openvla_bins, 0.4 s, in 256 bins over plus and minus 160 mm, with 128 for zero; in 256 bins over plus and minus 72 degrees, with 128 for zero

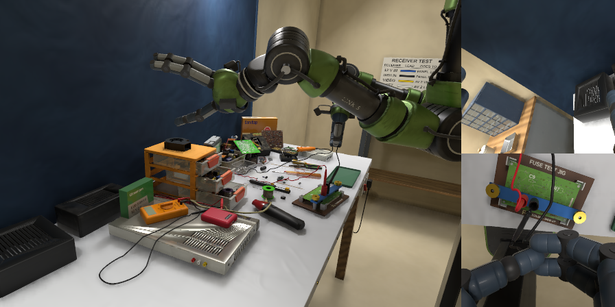R 354 -22 994, -4 95 30, 34 -27 90, 0, tips 0 -4 128, 12 2 131, -12 1 131. L -117 -117 582, -99 1 16, 12 64 76, 126, tips 0 75 145, 12 -74 147, -12 -74 147. Base. Camera 475, 3 -95 -30

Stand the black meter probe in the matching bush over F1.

124 128 135 128 128 128 0 128 128 128 128 128 128 128 128 128 128 128 128 128 128 128 255 128 128 128 128 128 128 128 128 128 128 128 128
